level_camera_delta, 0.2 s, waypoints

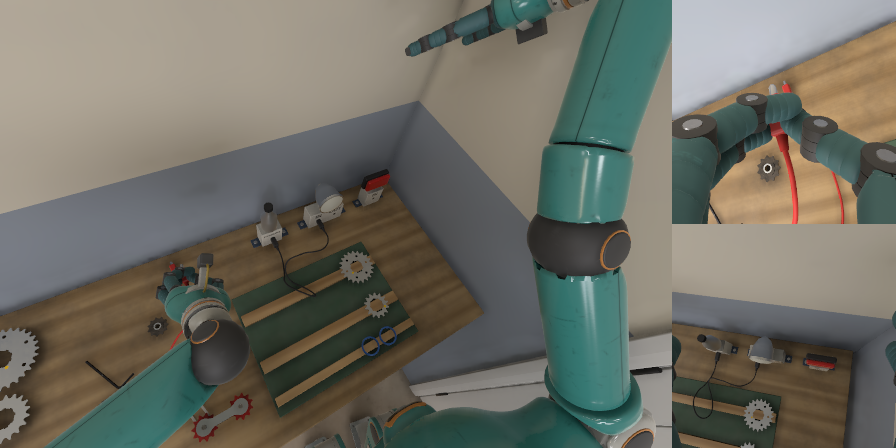R 209 244 495, -49 75 46, 74 8 66, 126, tips 0 -75 146, 12 74 147, -12 74 147. L -177 567 207, -44 65 62, 89 41 20, 0, tips 0 7 143, 12 2 141, -12 -14 147. Camera 771, 13 85 51, 99 -16 0

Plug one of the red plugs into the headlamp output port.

R500500500 L552491507500500500500t500490496i500499500m500521491
